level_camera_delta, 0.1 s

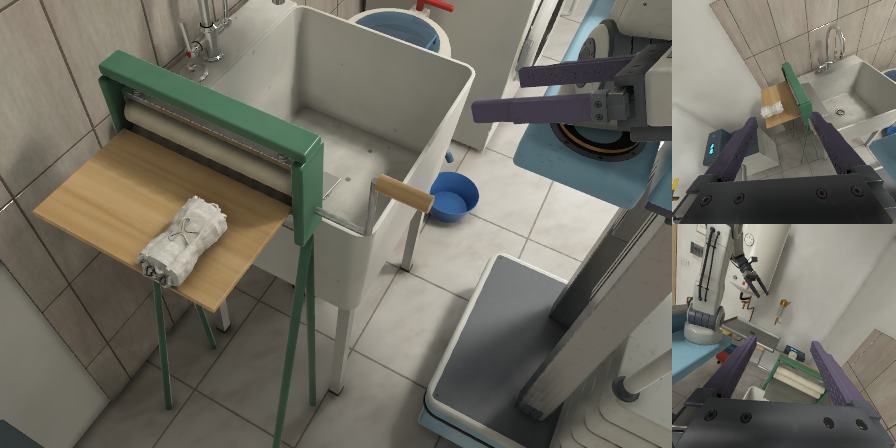R 226 307 964, -34 7 -94, -90 -32 30, 80. L 165 344 397, -72 52 46, 63 21 75, 80. Camera 1185, 3 81 59, 100 -3 0

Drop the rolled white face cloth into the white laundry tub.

R500514500 L500514500
